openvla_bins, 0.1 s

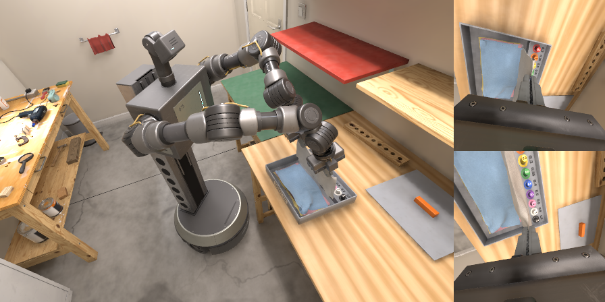R 367 78 821, 42 58 70, 86 -51 -10, 2. L 317 -30 939, 42 59 69, 86 -51 -9, 2. Base. Camera 860, -16 -70 -70

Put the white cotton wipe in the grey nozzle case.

129 129 130 129 128 127 0 129 130 130 128 128 128 12 128 128 128
